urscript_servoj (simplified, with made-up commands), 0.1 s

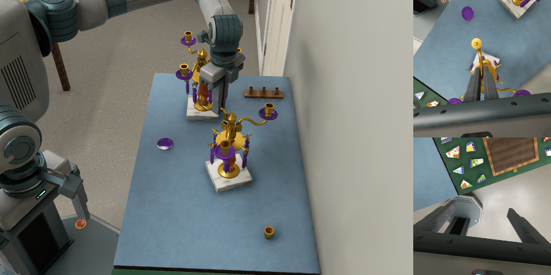R joints 110 47 -87 122 -69 97 -103, 478 -211 1180, 0 0 -100, 0 -100 0, 128. L joints 78 72 -77 122 90 -95 -142, 464 403 1015, -5 -1 -100, 20 98 -1, 8. Torso joints 764. Base. Camera 893 -414 1821, -35 61 -71, 87 50 0
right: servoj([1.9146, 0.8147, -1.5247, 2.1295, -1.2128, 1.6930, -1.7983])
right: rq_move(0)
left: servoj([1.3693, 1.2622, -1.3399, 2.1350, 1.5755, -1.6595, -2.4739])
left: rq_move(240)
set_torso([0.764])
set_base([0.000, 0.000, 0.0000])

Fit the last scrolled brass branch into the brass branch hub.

left: servoj([1.3515, 1.2597, -1.3481, 2.1324, 1.5583, -1.6419, -2.4781])
left: rq_move(255)
set_base([0.000, 0.000, 0.0006])
